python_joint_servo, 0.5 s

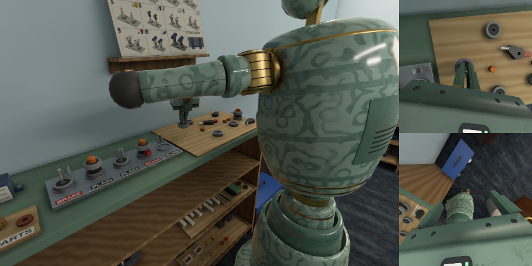R joints 138 79 -113 121 -119 119 -157, 409 -377 177, 0 0 -100, -38 -93 0, 110. L joints 85 78 -77 138 91 -91 84, 446 298 91, 41 -4 -91, -10 -100 0, 7. Torso joints 231. Base. Camera -303 610 371, 81 -43 -40, -47 -88 -2
right.servo_j([2.400, 1.383, -1.971, 2.109, -2.076, 2.078, -2.745])
right.gripper.move(0.110)
left.servo_j([1.487, 1.353, -1.352, 2.408, 1.582, -1.583, 1.461])
left.gripper.move(0.007)
torso.move(0.231)
base.move(0.000, 0.000, 0.000)

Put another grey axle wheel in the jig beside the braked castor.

right.servo_j([2.400, 1.382, -1.971, 2.109, -2.078, 2.078, -2.745])
left.servo_j([1.399, 1.857, -1.384, 2.482, 1.503, -1.158, 0.983])
left.gripper.move(0.000)
